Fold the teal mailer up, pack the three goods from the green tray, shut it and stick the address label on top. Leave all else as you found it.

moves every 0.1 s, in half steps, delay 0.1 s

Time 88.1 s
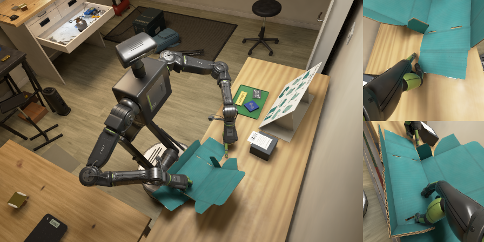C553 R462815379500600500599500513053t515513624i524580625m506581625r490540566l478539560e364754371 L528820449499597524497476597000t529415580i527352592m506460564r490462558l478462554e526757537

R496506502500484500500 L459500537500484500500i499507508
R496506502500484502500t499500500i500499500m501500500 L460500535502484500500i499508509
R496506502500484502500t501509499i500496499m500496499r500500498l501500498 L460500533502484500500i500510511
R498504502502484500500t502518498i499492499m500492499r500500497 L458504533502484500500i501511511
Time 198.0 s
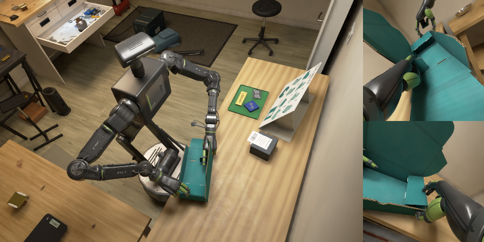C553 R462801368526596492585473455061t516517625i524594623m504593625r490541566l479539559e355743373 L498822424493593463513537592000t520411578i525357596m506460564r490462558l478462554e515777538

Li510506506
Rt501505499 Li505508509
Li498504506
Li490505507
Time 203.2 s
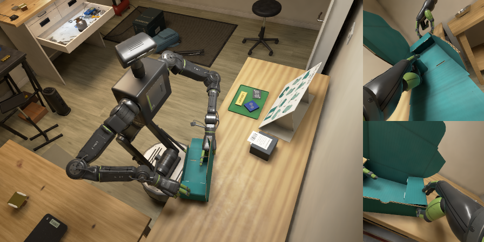C553 R463801369533594505585472455053t517526624i524594624m505593625r490541566l479539559e351748378 L497821424493593463514538592000t520411577i532358599m506460564r490462558l478462554e515778538

Li493498497
Li496497495
L500500502i498497495
Li503500499
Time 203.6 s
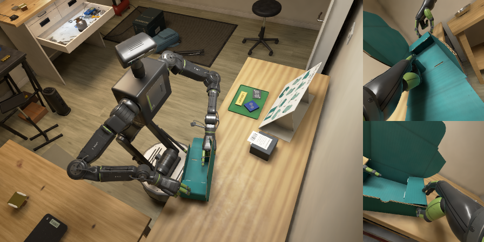C553 R463801370534594505585472455053t517526624i524595624m505593625r490541566l479539559e351750378 L497822424493593464514537592000t520411577i523353592m506460564r490462558l478462554e515778538

Li507505506
Li509509511
Li509507509
L502494504i505506507
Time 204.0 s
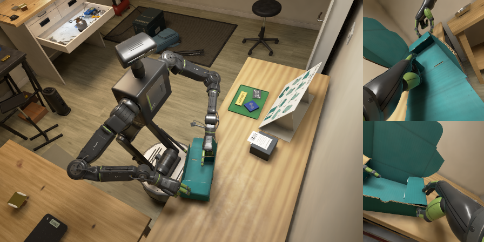C553 R463801370534594505585472455053t517526624i524595624m505593625r490541566l479539559e351750378 L497822424493593464514537592000t520411577i529357596m506460564r490462558l478462554e515778538

L506486506i498504505
L512484506i490501502
L518488504i488495494
L522494504i488495493
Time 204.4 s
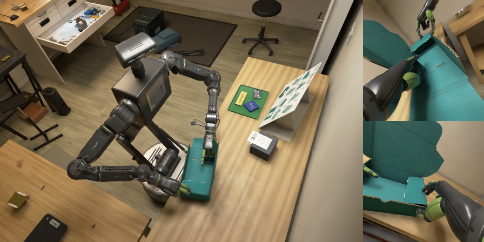C553 R463801370534594505585472455053t518526624i524595624m505593625r490541566l479539559e351750378 L499819425494593463514537592000t520411578i528360601m506460564r490462558l478462554e516775539

L524496502i490495493
L520502502
L508510502
Li513498498
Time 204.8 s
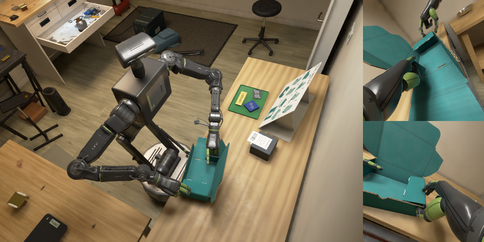C553 R463801370534594505585472455053t518526624i524595624m506593625r490541566l479539559e351750378 L503819425494593463514537592000t520411577i517354593m506460564r490462558l478462554e518773539

Ri499497500 Li513498497
R500498502500500500500 L500498502500500500500i513498496
Rm501500500 Li512498495
Li508497494
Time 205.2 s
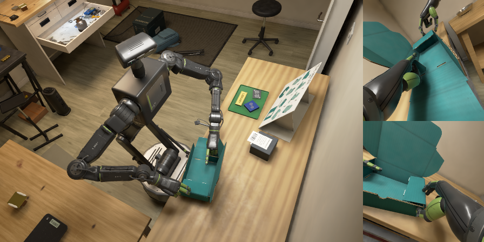C553 R463801370534594505585472455052t518526624i524595624m506592625r490541566l479539559e351750378 L503820425494593463514537592000t520411577i531352591m506460564r490462558l478462554e518773539

Li501497495
Li492502504
Li491504508
L504488502500496500500i493506509
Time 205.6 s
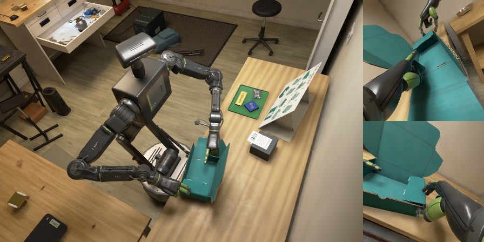C553 R463801370534594505585472455053t518526624i524595624m506592625r490541566l479539559e351750378 L503820425494593463514537592000t520411577i532351589m506460564r490462558l478462554e518773539

L510472500500488498500
L524472500500482498500
L538484499502478500500
Ri500497501 L534502498502482500500i500501501
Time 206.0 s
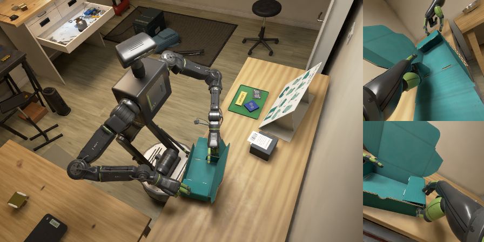C553 R463801370534594505585472455053t518526624i524595624m506593625r490541566l479539559e351750378 L507815424498593463505537593000t520411577i527356596m506460564r490462558l478462554e516775540

Rm500501500 L514514498500490500500
L498518502
L492516504500498498500
L488516506
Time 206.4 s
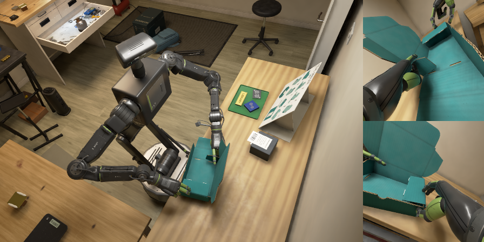C553 R463801370534594505585472455053t518526624i524594624m506593625r490541566l479539559e351750378 L510818424500593464499536593000t520411577i527357597m506460564r490462558l478462554e514779540

L486516506
L488516506
Li499503504
Li498505506
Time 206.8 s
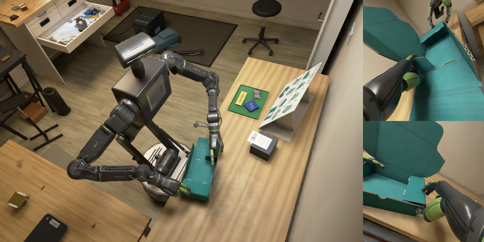C553 R463801370534594505585472455053t518526624i524594624m505594625r490541566l479539559e351750378 L508820424501593463499537593000t520411577i528355595m506460564r490462558l478462554e512781540

Li497506507
Li496508508
Li496507507
L500498502500500500500
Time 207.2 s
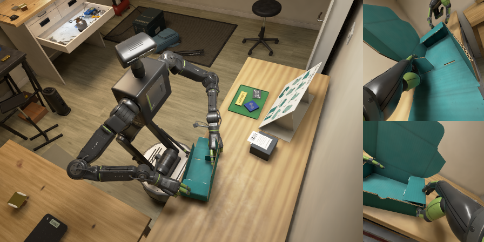C553 R463801370534594505585472455053t518526624i524594624m505594625r490541566l479539559e351750378 L508820424501593462499538593000t520411578i525359599m506460564r490462558l478462554e512781540

hold
hold
R500498502i500498500 Li505493493
Li508492491
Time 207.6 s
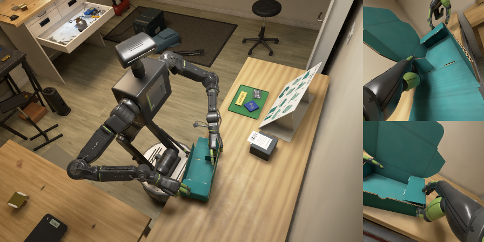C553 R463801370534594505585472455053t518526624i524594624m505594625r490541566l479539559e351750378 L507820424501592462499538592000t520411578i524361601m506460564r490462558l478462554e512781540

Li509491488
L502508504504500500500
L504514506506500502500i501496494
R500500502 L502512504i494499498
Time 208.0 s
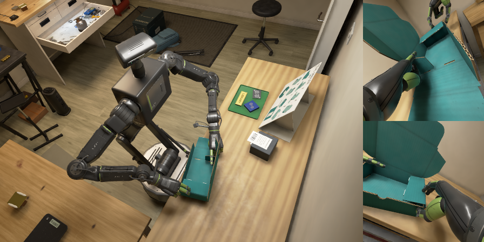C553 R463801370534594505585472455053t518526624i525594624m505594625r490541566l479539559e351750378 L508821424500593463499537593000t520411577i534349586m506460564r490462558l478462554e513780540

L502508504i488502504
Li487506510
L504508504504498500500i487509513
Rm500499500 L504510504i492511514
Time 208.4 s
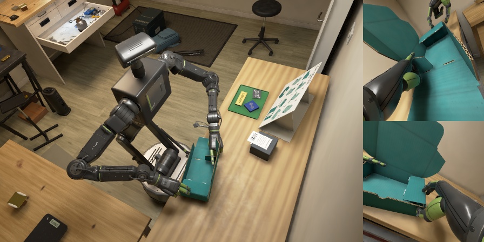C553 R463801370534594505585472455053t518526624i525594624m505594625r490541566l479539559e351750378 L508821424500593463499537593000t520411577i523350588m506460564r490462558l478462554e513780540

Li498511514
L502500502500500500500i506510512
Li511507508
Li512501500
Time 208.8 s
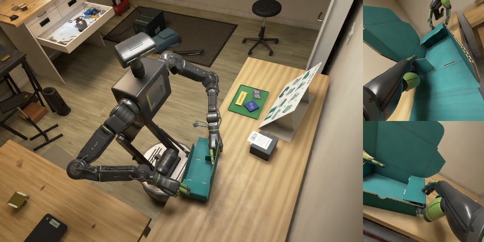C553 R463801370534594505585472455053t518526624i525594624m505594625r490541566l479539559e351750378 L507819424501592461499539592000t520412579i525357598m506460564r490462558l478462554e513781540

Ri500499500 L502508502
hold
Li491495494
L502510504504500502500i488494494
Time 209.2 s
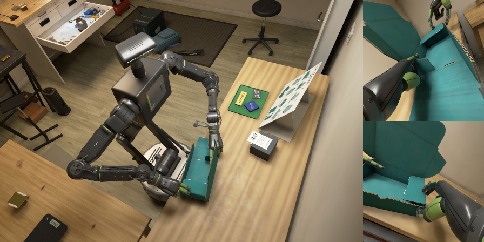C553 R463801370534594505585472455053t518526624i525593624m505594625r490541566l479539559e351750378 L508819424501592462499538592000t520411577i533356597m506460564r490462558l478462554e513781540

L504518506508498502500i488495493
L504518506i489496493
Li493502502
L504510504i499508511
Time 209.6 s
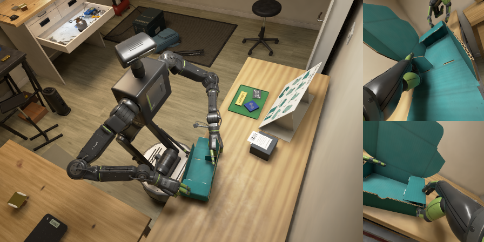C553 R463801370534594505585472455053t518526624i525594624m505594625r490541566l479539559e351750378 L508821424500593463499537593000t520411577i519348585m506460564r490462558l478462554e512781540

Li508511515
Li511512514
Li511512513
L502500502500500500500i509510510
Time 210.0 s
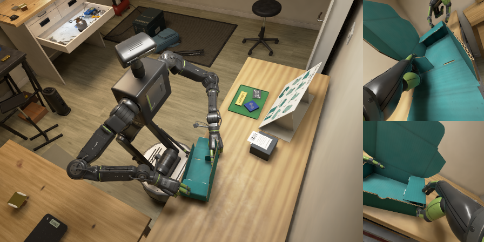C553 R463801370534594505585472455053t518526624i525594624m505594625r490541566l479539559e351750378 L508821424500593463499537593000t520411577i532358598m506460564r490462558l478462554e512781540

Li503505506
Li493502504
L500504502i488498500
Li488496497
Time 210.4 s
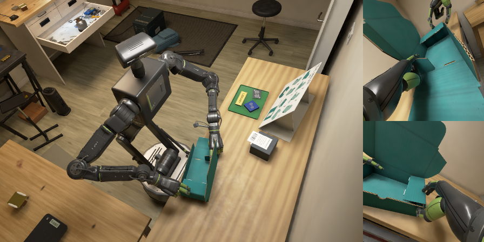C553 R463801370534594505585472455053t518526624i525594624m505593625r490541566l479539559e351750378 L508820424501592462499538592000t519412578i531358599m506460564r490462558l478462554e512781540

Li488497496
L504510504i488496493
L504516506506498500500i491496493
L506518506508498502500
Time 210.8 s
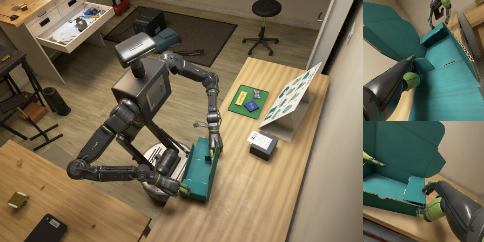C553 R463801370534594505585472455053t518526624i525594624m505593625r490541566l479539559e351750378 L508820424501592462499538592000t520411577i520353592m506460564r490462558l478462554e512781540

hold
L506514506
L504514506506498500500i512505507
Li512506509
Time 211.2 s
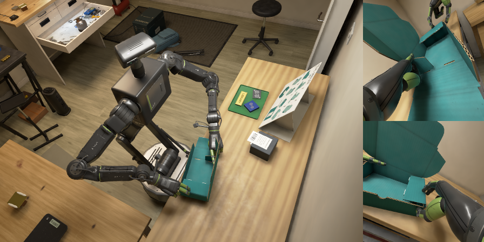C553 R463801370534594505585472455053t518526624i525594624m505594625r490541566l479539559e351750378 L508820424501593463499537593000t520411577i519350587m506460564r490462558l478462554e513781540

Li512507510
Li509506506
Rt500497500i500501500 Li504504505
Rt498482501i500501500 Li497504505
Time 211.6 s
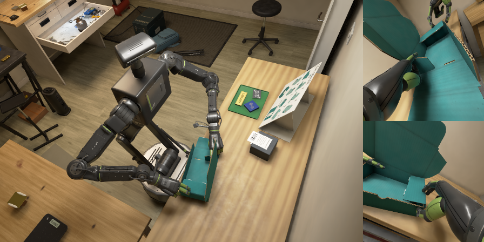C553 R463801370534594505585472455053t518526624i525594624m505593625r490541566l479539559e351750378 L508821424501593463498537593000t520411577i536355594m506460564r490462558l478462554e512781540

Rt496471500i500501500 Li487505507
Rt497482500i500499500 Li487505507
Rt499495499 Li487507507
R504498502t500504500 Li488507506
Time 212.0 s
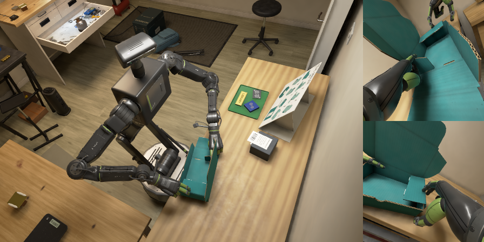C553 R463801370534594505585472455077t514503624i525594624m505594625r490541566l479539559e351750378 L507820424501593463498537593000t520411577i526355595m506460564r490462558l478462554e512781540

Rm500501500 L506514506i492506506
Rt500502500 Li499504505
Li507503504
Li512504505
